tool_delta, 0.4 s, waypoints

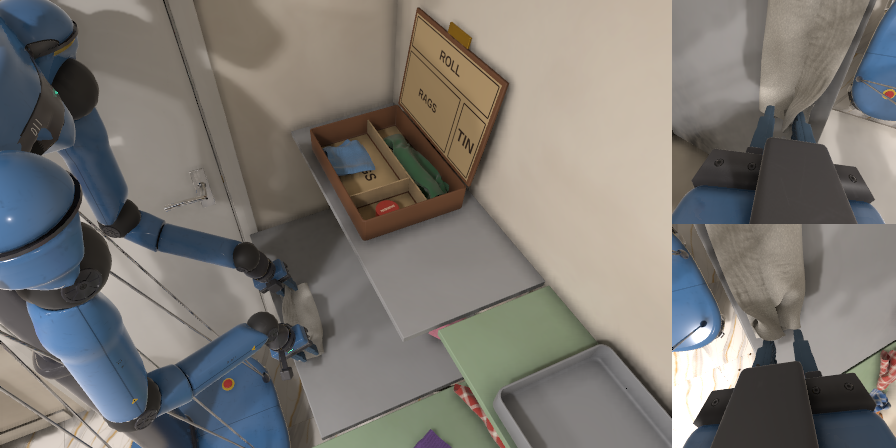R -137 1156 549, 38 91 15, 87 -40 30, 28. L -205 1156 754, 37 92 14, -87 40 -29, 28. Base. Camera 1196, -4 75 65, 100 5 0

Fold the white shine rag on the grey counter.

R491495457504499504516 L494509456497500497516 B500500500
